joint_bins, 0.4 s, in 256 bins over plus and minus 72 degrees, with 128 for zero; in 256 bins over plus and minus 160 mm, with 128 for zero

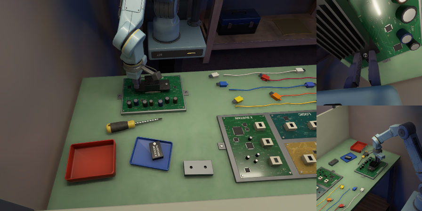R joints 17 33 0 100 -15 55 78, 553 -150 52, 0 0 -100, 95 -33 0, 15. Torso joints 464. Camera 1055 -79 570, -61 1 -79, 5 100 -3

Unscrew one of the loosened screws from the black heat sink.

113 128 106 129 144 129 203 54 127
